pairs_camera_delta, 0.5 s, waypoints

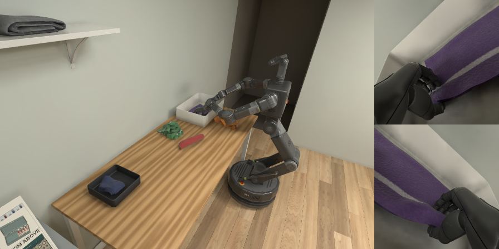R 233 -181 2361, -15 83 54, -86 -38 34, 32, tips 13 22 124, 21 68 125, 4 69 125, -12 69 122, -28 70 109. L 113 -75 2170, -15 83 55, 86 38 -34, 33, tips 12 -22 124, 22 -69 125, 4 -70 125, -13 -69 122, -28 -71 109. Base. Camera 1052, 5 -86 -50

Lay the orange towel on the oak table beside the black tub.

R: position x=-1 y=-15 z=-8 rotation rx=-1.7 ry=+1.6 rz=-2.9 grip=+15 thumb thumb_x=+2 thumb_y=-6 thumb_z=+0 index index_x=+0 index_y=+10 index_z=+0 middle middle_x=+0 middle_y=+9 middle_z=+0 ring ring_x=+0 ring_y=+10 ring_z=+0 little little_x=+0 little_y=+10 little_z=+0 | L: position x=+0 y=-16 z=-8 rotation rx=-2.0 ry=+1.6 rz=-3.0 grip=+15 thumb thumb_x=+4 thumb_y=+7 thumb_z=+0 index index_x=-1 index_y=-10 index_z=+0 middle middle_x=-1 middle_y=-9 middle_z=+0 ring ring_x=+0 ring_y=-11 ring_z=+0 little little_x=+0 little_y=-10 little_z=+0 | base forward=+0 left=+0 turn_left=+0.0
